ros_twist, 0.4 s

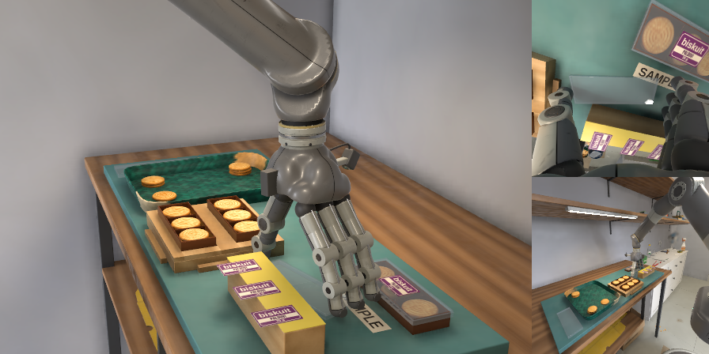R 606 -167 51, 2 -5 -100, 26 -96 6, 152, tips 0 -95 175, 30 92 177, 0 93 177, -30 92 177. Base. Camera 225 -897 467, 38 86 -33, 91 -40 0

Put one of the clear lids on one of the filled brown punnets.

twist: {linear: {x: 0.004, y: -0.021, z: 0.003}, angular: {x: 0.00, y: 0.00, z: 0.00}}
gripper: {position: 0.152}
thumb: {thumb_x: 0.000, thumb_y: 0.000, thumb_z: 0.000}
index: {index_x: 0.000, index_y: 0.000, index_z: 0.000}
middle: {middle_x: 0.000, middle_y: 0.000, middle_z: 0.000}
ring: {ring_x: 0.000, ring_y: 0.000, ring_z: 0.000}
cmd_vel: {linear: {x: 0.000, y: 0.000}, angular: {z: 0.000}}
